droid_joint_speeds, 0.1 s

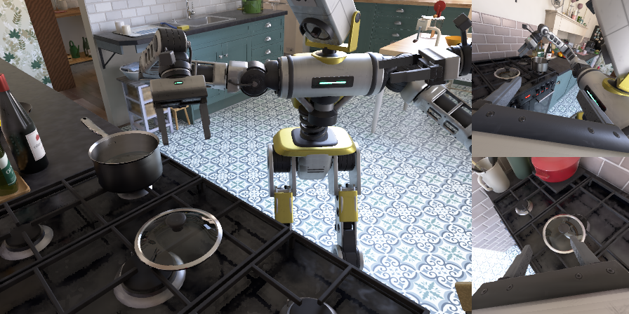R joints 2 96 28 113 -81 74 11, 437 -373 1135, 64 17 -75, 28 -96 3, 75. L joints 51 37 -8 126 -56 75 -17, 294 77 1212, -14 -98 -16, -99 14 -3, 110. Torso joints 374. Camera 1056 -252 1446, -86 -3 -51, -1 100 -4

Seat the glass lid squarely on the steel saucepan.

[-1.14, 0.82, 0.11, -0.68, 0.38, -0.52, 0.07, 0.32, 0.06, -0.01, -0.02, -0.02, 0.00, 0.00, 0.03, 0.00, -0.012]
